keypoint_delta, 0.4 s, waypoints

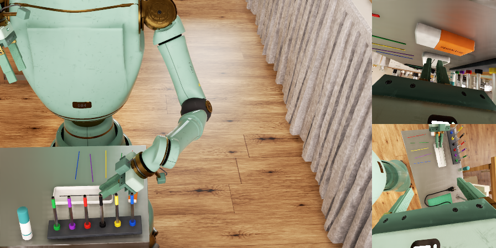R -402 792 1222, 35 90 -26, 7 -30 -95, 110. L -175 1078 1088, -76 64 -6, 8 0 -100, 14. Camera 1098, 3 61 79, 100 -4 0

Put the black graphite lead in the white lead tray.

L501489501
